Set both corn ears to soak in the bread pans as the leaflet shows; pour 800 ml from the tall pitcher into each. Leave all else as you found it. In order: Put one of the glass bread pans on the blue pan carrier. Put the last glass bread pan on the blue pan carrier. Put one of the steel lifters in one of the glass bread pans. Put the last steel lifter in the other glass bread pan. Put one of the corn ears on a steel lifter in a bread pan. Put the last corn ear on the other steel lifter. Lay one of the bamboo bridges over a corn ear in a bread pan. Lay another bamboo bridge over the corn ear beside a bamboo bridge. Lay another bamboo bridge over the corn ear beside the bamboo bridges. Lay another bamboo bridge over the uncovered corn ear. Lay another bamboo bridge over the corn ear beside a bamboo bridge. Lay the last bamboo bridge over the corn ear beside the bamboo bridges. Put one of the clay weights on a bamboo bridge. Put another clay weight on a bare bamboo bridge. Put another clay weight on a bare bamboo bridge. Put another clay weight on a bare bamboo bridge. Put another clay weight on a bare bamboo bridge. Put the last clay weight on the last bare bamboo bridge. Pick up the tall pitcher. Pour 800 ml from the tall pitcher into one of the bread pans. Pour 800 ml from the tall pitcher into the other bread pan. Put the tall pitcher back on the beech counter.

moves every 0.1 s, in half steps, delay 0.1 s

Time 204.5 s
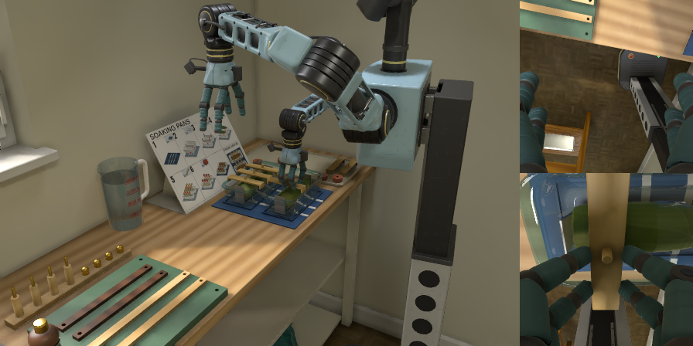C524 R523680625500600501551499586021t518482630i519519631m481518631r481481630e569618686 L476591530500600500539500592112t519566631i519434631m481434631r481566631e530552477

hold
hold
hold
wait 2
R503500502
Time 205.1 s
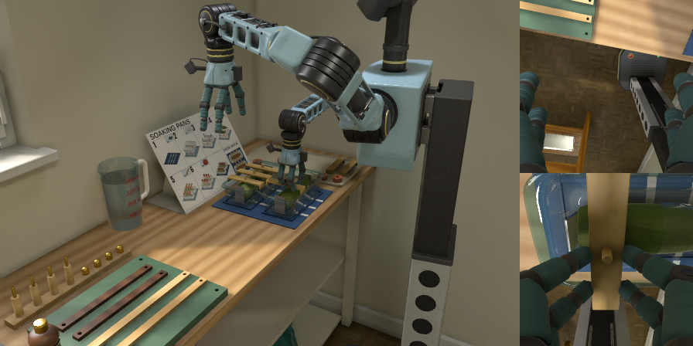C524 R523680625500600501551500586021t518482630i519519631m481518631r481481630e568618685 L476591530500600500539500592112t519566631i519434631m481434631r481566631e530552477

hold
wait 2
R503510502500496500500
R503520502500494500500
R503528502
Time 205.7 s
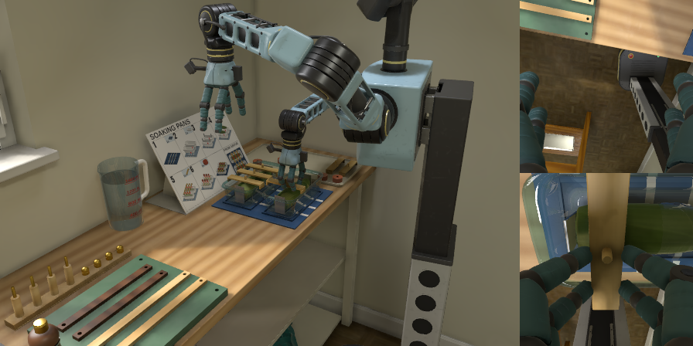C524 R523680625500600501550500586021t518482630i519519631m481518631r481481630e569618686 L476591530500600500539500592112t519566631i519434631m481434631r481566631e530552477

R502528501
R502520501499498502500
hold
hold
